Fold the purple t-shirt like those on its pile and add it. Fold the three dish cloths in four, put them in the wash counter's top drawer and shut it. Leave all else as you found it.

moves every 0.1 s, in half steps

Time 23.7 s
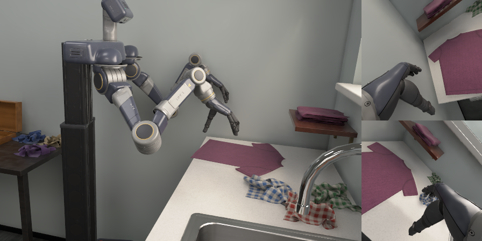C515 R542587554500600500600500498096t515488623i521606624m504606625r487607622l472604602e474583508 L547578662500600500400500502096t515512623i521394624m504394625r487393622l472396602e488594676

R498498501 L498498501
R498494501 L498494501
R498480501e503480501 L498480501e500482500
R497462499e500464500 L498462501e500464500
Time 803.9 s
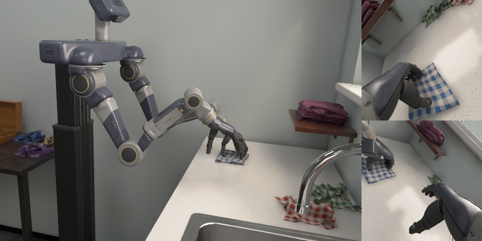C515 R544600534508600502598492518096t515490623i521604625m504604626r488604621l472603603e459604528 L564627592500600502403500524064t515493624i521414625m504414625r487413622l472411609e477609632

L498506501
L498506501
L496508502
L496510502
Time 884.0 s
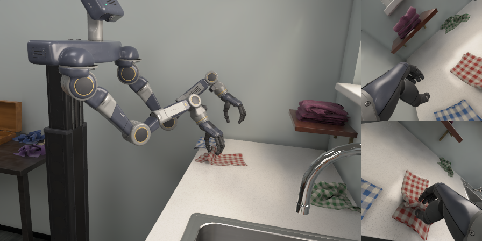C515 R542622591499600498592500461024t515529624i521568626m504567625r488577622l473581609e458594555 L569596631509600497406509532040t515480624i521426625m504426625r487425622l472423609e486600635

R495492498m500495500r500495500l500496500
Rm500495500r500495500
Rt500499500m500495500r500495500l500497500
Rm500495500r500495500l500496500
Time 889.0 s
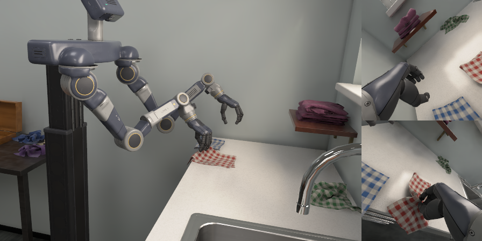C515 R530619592502600498592498462000t518550619i523560625m505538621r488547622l472549610e451600554 L565598632513599496406513533040t515480624i521426625m504426625r487425622l472423609e482604630

R509452464500484496500 L455514500493506486500
R513460449501482497500 L451514495494508483500
R517464434501480497500 L443510488494510483500
R518468422498480496500 L439510481492510484500
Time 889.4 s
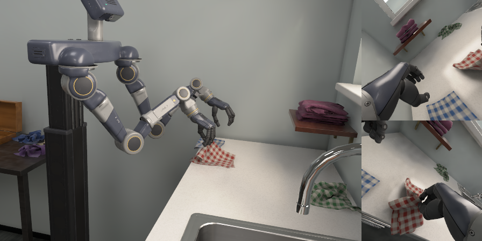C515 R533610582504600499597495475000t517550619i523560625m505538621r488547622l472549610e453602548 L555601631524596490411526537040t515480624i521426625m504426625r487425622l472423609e469611629

R519470415498480496500 L438510477491508482500
R520474413501480497500 L436512474491508482500
R519476411501480497500 L434512470492508484500
R517482412499480498500 L435514467492510484500
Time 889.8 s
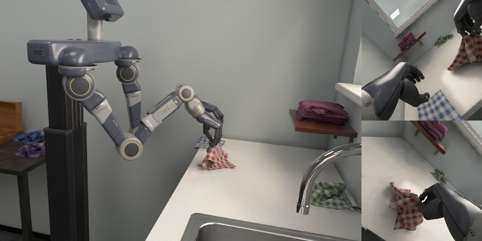C515 R538604564507600500599493490000t517550619i523560625m505538621r488547622l472549610e454604540 L542603625536592482418540540040t515480624i521426625m504426625r487425622l472423609e450617626

R514486420498480496500 L437516466491510482500
R509486427500482496500 L438520468489508483500
R505488433499484498500 L439524467489508481500
R505490437500488500500 L439528467488508479500
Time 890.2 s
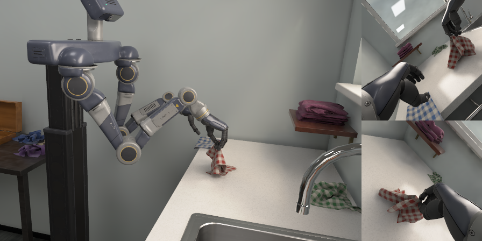C515 R541601547508600500600492504000t517550619i523560625m505538621r488547622l472549610e455604533 L529608618547584473427554542040t515480624i521426625m504426625r487425622l472423609e425616623

R504490440500488500500 L440534465488506479500
R503490443500488500500 L441538462489506481500
R502492445500490500500 L442542459487506482500
R500496451500490500500 L445542460487506482500e420454499
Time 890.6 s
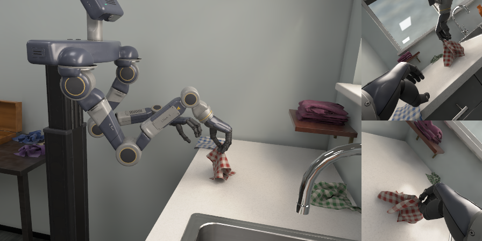C515 R542599535508600501599492512000t517550619i523560625m505538621r488547622l472549610e457603528 L517615609557573463438568539040t515480624i521426625m504426625r487425622l472423609e400607621

R499498458500490500500 L452538466490504485500e440462509
R498498470500492500500 L463530474494504487500e460472513
R499498480 L475520481496502491500e478482506
R498498487500498500500 L485512487497502495500
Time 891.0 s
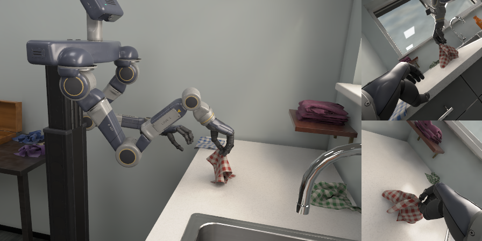C515 R542599528508600501598492518000t517550619i523560625m505538621r488547622l472549610e458603525 L509622603563565458446576537040t515480624i521426625m504426625r487425622l472423609e390600622

L491504495498502496500
hold
hold
hold
hold
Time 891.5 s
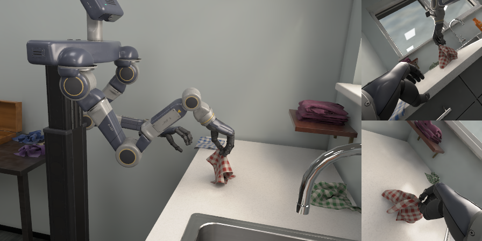C515 R542599527508600501598492518000t517550619i523560625m505538621r488547622l472549610e458603525 L508622602563564457447577536040t515480624i521426625m504426625r487425622l472423609e390600622

R496498502500502500500
R494500505500504500500
R492500511500508500500
R490500516500514500500
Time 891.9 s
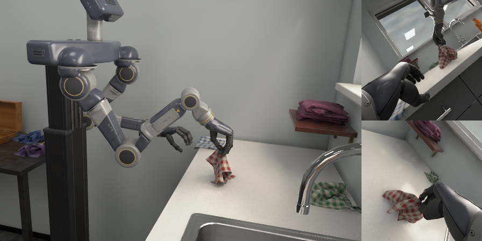C515 R541599528508600501599492514000t517550619i523560625m505538621r488547622l472549610e457603526 L508622602563564457447577536040t515480624i521426625m504426625r487425622l472423609e390600622

R488502521501520502500 L498500501
R485504525499524503500
R485506529499526503500
R489506532501528502500
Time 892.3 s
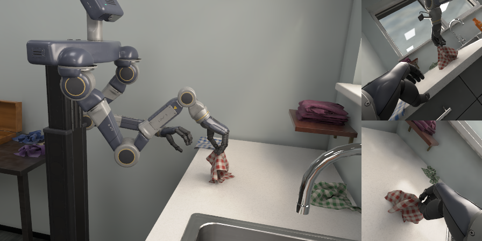C515 R539601534506600500600494495000t517550619i523560625m505538621r488547622l472549610e455605529 L508623602563564457447577536040t515480624i521426625m504426625r487425622l472423609e390600622

R492508533501524502500
R494510534500516504500
R496514533500512504500
R498514532501512502500
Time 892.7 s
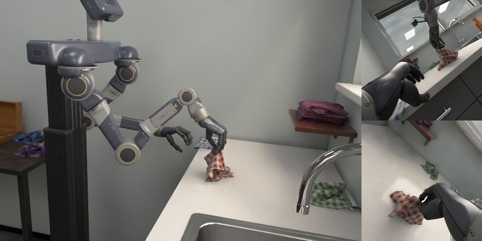C515 R538603541504600500598496482000t517550619i523560625m505538621r488547622l472549610e454605533 L508623602563564457447577536040t515480624i521426625m504426625r487425622l472423609e390600622

R499516534501512502500
R500518536501512502500
R502518535501514502500
R502516535502514504500
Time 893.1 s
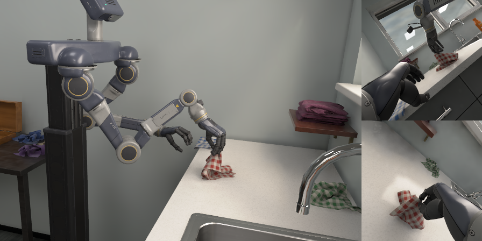C515 R538607549502600500596498473000t517550619i523560625m505538621r488547622l472549610e454605536 L508623602563564457447577536040t515480624i521426625m504426625r487425622l472423609e390600622

R503516534500512504500
R503516534499510503500
R503516534500508500500
R502516532502506499500
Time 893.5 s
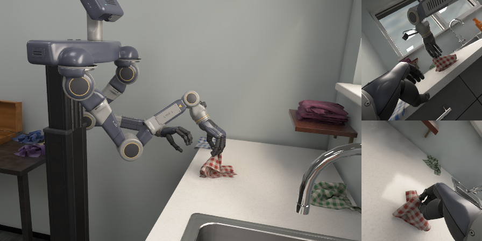C515 R540611557500600500594500466000t517550619i523560625m505538621r488547622l472549610e455603540 L508623603563564457447577536040t515480624i521426625m504426625r487425622l472423609e390600622

R502516532502504499500
R502516532500504500500
R503516534500506500500
R505514533
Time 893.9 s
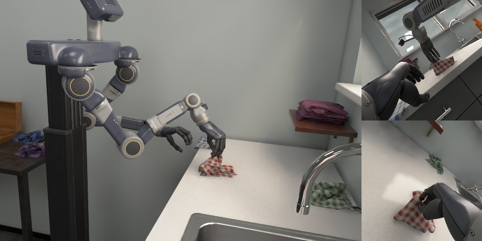C515 R541615564500600500593500462000t517550619i523560625m505538621r488547622l472549610e455602542 L508623603563564457447577536040t515480624i521426625m504426625r487425622l472423609e390600622

R504514531500504500500
R502512528500504500500
R502510521499504498500
R502508517
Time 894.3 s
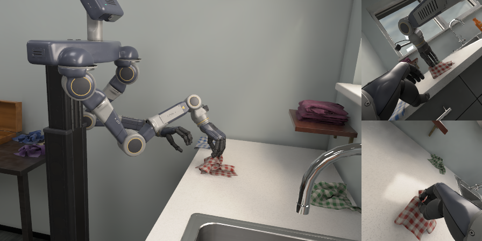C515 R542618570500600500592499460000t517550619i523560625m505538621r488547622l472549610e456601545 L508623603563564457447577536040t515480624i521426625m504426625r487425622l472423609e390600622

R501506511500502500500
R500502504
R499500503
hold
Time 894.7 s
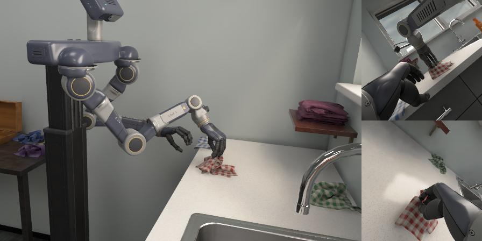C515 R542619571500600500591500459000t517550619i523560625m505538621r488547622l472549610e456600546 L508623603563564457447577536040t515480624i521426625m504426625r487425622l472423609e390600622

R497498499
hold
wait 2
R497496499 L496500495
R497492499 L493502490
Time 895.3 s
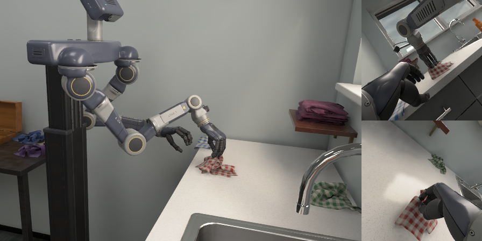C515 R542618571500600500591500459000t517550619i523560625m505538621r488547622l472549610e456600546 L508623602563564457447577536040t515480624i521426625m504426625r487425622l472423609e390600622

R497484499 L489506483e490492507
R496480497502498499500 L484510477499500498500e487488506
R495478498 L481510471496500497500e487486500
R495480498500498500500 L482510469e487488502
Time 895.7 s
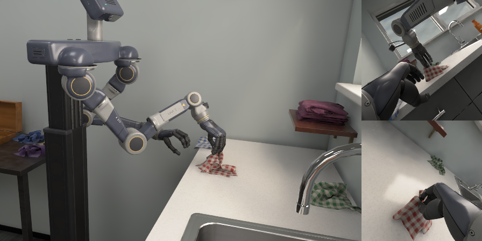C515 R542614571500600500592500460000t517550619i523560625m505538621r488547622l472549610e457600546 L505625597564563456448578535040t515480624i521426625m504426625r487425622l472423609e387597622

R495484498500496500500 L483510466499500498500e487490502
R493488499 L483508466499500498500e488490503
R489494501500498500500 L484508468499500498500e491490500
R486496503500496500500 L483508466499500498500e491490495
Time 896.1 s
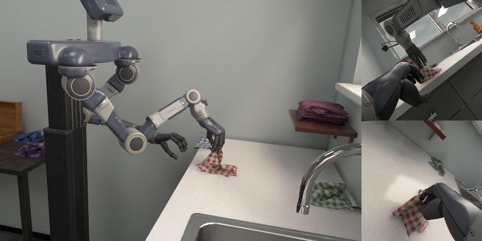C515 R540612571500600500593500462000t517550619i523560625m505538621r488547622l472549610e457600546 L502627589565562456449579535040t515480624i521426625m504426625r487425622l472423609e385595622

R482500504 L485506465498500496500e493492499
R478498504500496500500 L485506465e495494498
R474498506 L486506467499500498500e495496503
R470500508500496500500 L486504467e495496507
